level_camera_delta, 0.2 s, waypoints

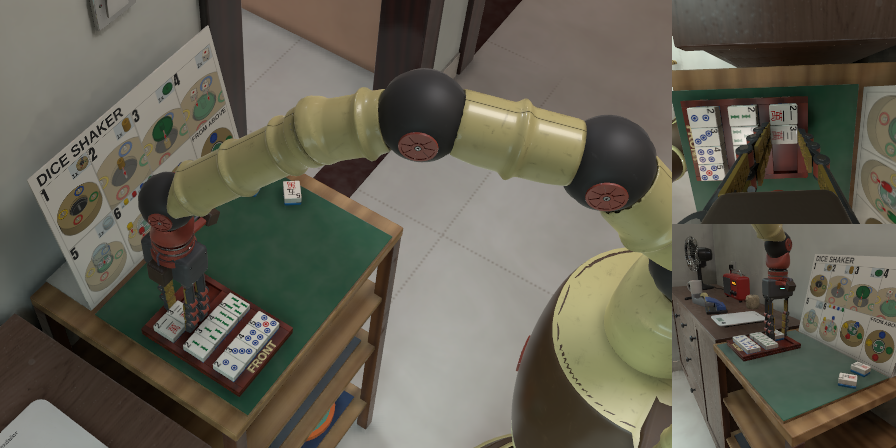R -194 1348 852, -1 100 0, -83 0 55, 41. Camera 1396, 3 79 61, 100 -4 0

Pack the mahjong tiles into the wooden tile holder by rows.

R500500500500500500515
